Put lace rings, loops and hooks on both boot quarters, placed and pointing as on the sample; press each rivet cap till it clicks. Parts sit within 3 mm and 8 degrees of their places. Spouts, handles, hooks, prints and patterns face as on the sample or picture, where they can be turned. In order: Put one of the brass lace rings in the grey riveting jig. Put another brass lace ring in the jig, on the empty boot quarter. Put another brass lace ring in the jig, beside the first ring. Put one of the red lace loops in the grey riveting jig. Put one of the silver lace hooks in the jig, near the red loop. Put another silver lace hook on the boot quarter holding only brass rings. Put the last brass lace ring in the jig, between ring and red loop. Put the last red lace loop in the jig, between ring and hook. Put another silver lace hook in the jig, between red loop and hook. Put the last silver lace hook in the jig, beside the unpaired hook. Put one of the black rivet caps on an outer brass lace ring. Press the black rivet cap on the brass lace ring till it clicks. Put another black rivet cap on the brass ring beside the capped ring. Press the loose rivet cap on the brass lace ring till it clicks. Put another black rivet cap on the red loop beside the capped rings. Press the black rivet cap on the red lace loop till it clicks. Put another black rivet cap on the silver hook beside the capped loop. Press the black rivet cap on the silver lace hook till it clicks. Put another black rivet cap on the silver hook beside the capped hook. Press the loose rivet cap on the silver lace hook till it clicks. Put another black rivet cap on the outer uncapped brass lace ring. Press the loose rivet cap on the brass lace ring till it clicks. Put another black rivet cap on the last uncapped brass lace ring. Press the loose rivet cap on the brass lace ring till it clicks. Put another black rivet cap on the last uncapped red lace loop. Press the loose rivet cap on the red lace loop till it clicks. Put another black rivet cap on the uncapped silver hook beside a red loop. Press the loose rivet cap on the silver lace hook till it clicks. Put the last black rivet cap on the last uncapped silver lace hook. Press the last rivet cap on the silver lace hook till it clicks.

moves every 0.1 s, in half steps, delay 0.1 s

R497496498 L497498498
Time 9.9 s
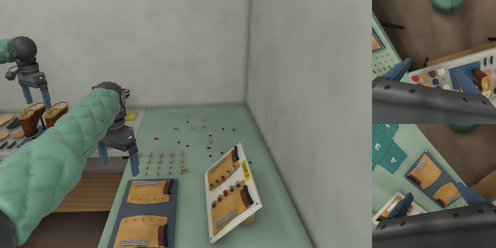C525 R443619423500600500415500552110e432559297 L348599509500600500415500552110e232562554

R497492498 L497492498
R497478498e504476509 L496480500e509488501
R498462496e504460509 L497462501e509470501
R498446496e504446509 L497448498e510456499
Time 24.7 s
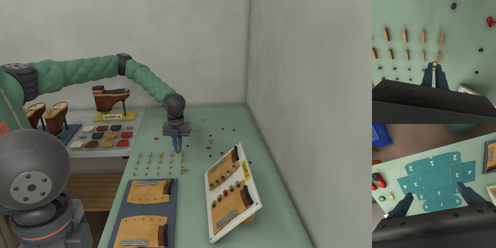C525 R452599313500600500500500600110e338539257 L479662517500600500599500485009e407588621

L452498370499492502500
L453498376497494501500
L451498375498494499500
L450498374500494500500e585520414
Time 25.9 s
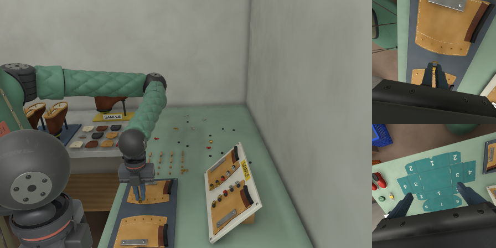C525 R452599313500600500500500600110e338539257 L450662440500600501600500500009e452601567

L479500451498498499500
L488504474
L495510492
L499508502
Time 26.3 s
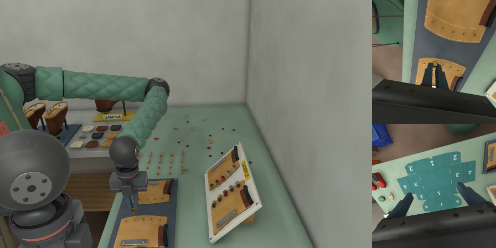C525 R452599313500600500500500600110e338538257 L447663431500600500600500501009e456603557

L498504503
hold
hold
L499498502
hold
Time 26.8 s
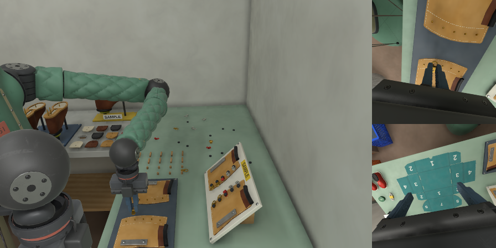C525 R452599313500600500500500600110e338539257 L446664431500600500600500500009e456604557

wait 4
L498498503
hold
L498498503
hold
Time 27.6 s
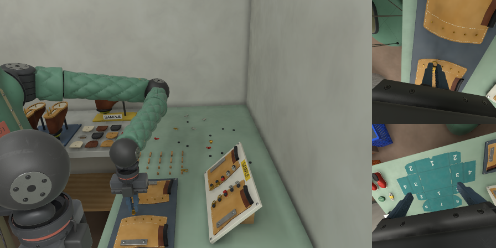C525 R452599313500600500500500600110e338539257 L447664432500600500600500500009e456604557

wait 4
L499508502500502500500
L499518502
L500522500
L500520500
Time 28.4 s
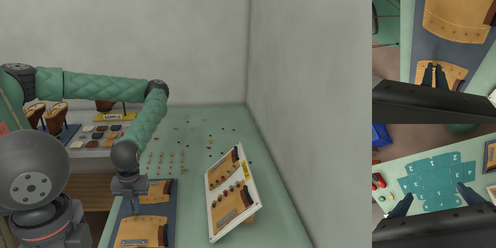C525 R452599313500600500500500600110e338539257 L447667432500600500600500500009e456605557

L499516502
L499510502
L499506502
L497506501
